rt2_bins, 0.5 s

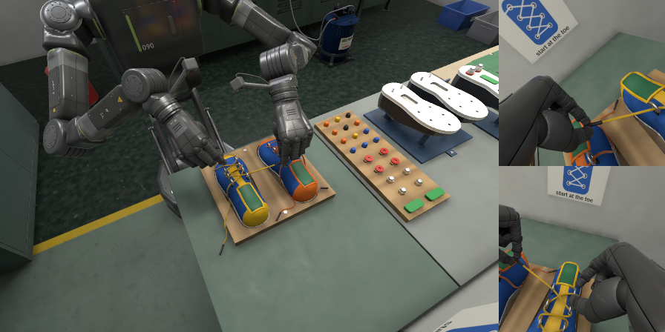R 563 -1 162, 23 46 -86, 97 -11 20, 4, tips 15 33 124, 16 61 126, 6 43 74, -10 40 66, -21 39 59. L 624 138 134, 20 -10 -97, -96 19 -22, 0, tips 15 -38 125, 17 -54 126, 6 -43 68, -9 -41 61, -21 -40 55. Base. Camera 927 -89 604, -56 24 -80, 45 89 -4

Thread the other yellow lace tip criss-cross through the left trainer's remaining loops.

0 128 128 128 128 128 128 244 128 128 128 128 128 128 128 128 128 128 128 128 128 128 128 154 158 145 136 126 102 255 128 128 128 128 128 128 128 128 128 128 128 128 128 128 128 128 128 128
